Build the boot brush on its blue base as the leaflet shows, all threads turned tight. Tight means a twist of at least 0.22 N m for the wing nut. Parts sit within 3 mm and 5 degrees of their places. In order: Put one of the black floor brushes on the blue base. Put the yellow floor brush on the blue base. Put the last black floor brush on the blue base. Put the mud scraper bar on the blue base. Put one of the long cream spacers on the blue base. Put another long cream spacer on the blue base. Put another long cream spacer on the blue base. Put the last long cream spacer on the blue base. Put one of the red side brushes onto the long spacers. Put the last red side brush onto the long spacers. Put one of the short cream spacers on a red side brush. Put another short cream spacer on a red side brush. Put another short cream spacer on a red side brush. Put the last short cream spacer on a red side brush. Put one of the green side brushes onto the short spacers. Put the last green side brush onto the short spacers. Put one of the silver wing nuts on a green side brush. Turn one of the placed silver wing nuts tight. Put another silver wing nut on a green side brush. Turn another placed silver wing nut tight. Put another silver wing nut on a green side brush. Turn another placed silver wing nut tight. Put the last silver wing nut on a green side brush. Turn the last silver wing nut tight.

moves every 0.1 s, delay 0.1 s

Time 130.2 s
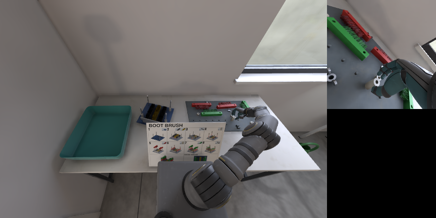C549 R640674378500600500499500600029t512518605i520560605m505560605e593597300 E500550

R500506500
hold
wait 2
Rt500505500i500496500m500495500
hold
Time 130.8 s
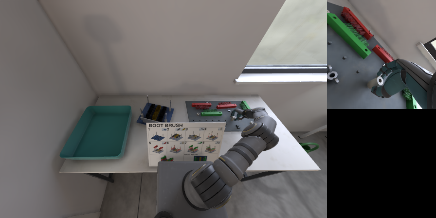C549 R640676378500600500499500600029t512518605i520560605m505560605e593598300 E500550

Rt500505500i500495500m500495500
Rt500505500i500495500m500495500
Rt500504500i500495500m500495500
Rt500505500i500495500m500495500
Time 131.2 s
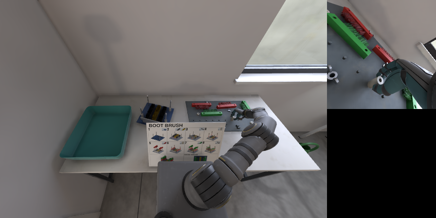C549 R640676378500600500499500600017t513524605i520554605m505554605e593598300 E500550

Rt500501500i499499500m500499500
Rt501506498i499499499m500499499
Rt501510497i499497499m500497498
hold
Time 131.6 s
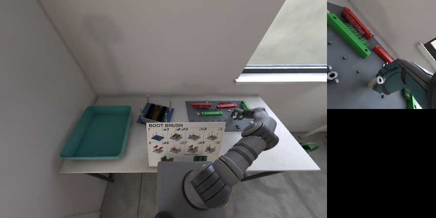C549 R640676378500600500499500600015t513525605i520553605m505552606e593598300 E500550

Ri499495499m500496499
hold
hold
R498488501
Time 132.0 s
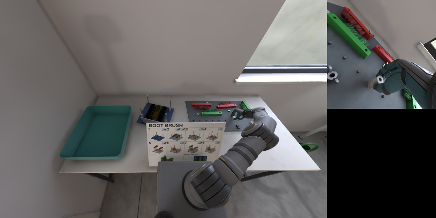C549 R640676378500600500499500600013t513527604i520553606m506552605e593598300 E500550

R494478502
R482472506
R468473510500501501500
R453477515
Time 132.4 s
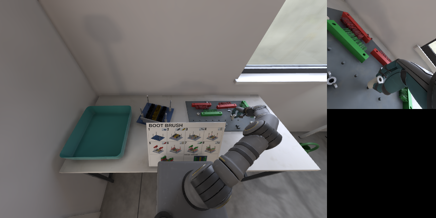C549 R638669379500600500499500600013t513527604i520553606m506552605e592592300 E500550

R442480518
R436482521
R434483521
R434483521
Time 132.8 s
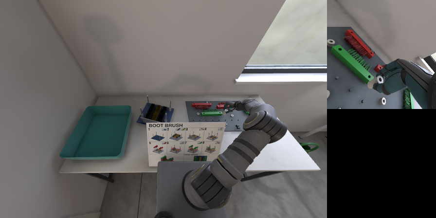C549 R618662385500600501500499600013t513527604i520553606m506552605e583579301 E500550

R434483521
R433483521
R433483521
R434483521
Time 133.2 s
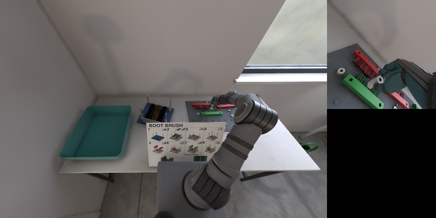C549 R594655393500600500500500600013t513527604i520553606m506552605e571570304 E500550

R435482521
R434483521
R434483521t499508498
R434483521
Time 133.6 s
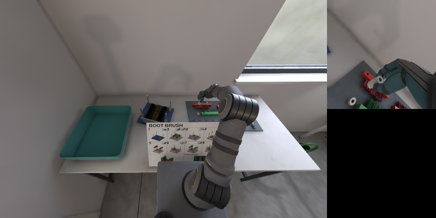C549 R569649401500600500500500600013t513527604i520553606m506552605e556565307 E500550

R434482521
R434483521t500506498
R434483521500501500500t501505499i500497499m499497499
R434483521
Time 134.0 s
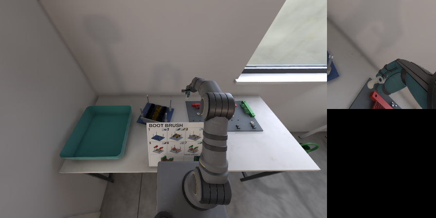C549 R545643409500600500500500600013t512526604i520552606m506552605e541566310 E500550

R435483521
R441484519
R449486516
R468491510
